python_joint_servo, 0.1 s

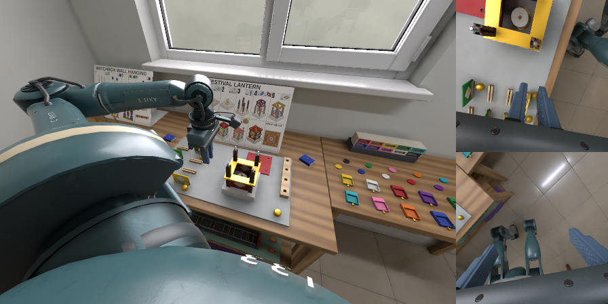R joints 144 48 -113 110 -51 97 -123, 361 -208 382, 0 0 -100, 0 -100 0, 110. L joints 86 99 -83 134 -88 91 -25, 282 381 174, 1 -1 -100, -86 -50 0, 16. Torso joints 333. Base. Head 48 42. Camera 85 63 528, 49 56 -67, 75 -66 0
right.servo_j([2.514, 0.841, -1.974, 1.919, -0.898, 1.691, -2.150])
right.gripper.move(0.110)
left.servo_j([1.504, 1.719, -1.454, 2.332, -1.528, 1.590, -0.430])
left.gripper.move(0.016)
torso.move(0.333)
base.move(0.000, 0.000, 0.000)
head.move(0.845, 0.732)

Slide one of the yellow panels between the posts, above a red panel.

left.servo_j([1.420, 1.898, -1.545, 2.321, -1.614, 1.446, -0.618])
